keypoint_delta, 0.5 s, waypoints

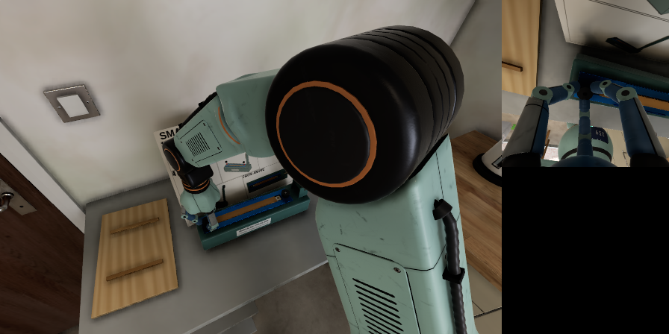R -122 547 340, 0 100 0, 99 0 15, 19, tips 0 -18 146, 14 9 146, -17 8 146. Base. Camera 635, 0 71 71, 100 0 0

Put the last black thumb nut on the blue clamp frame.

R501500500518500520482500483t500509496i490495495m511495495 B501500500
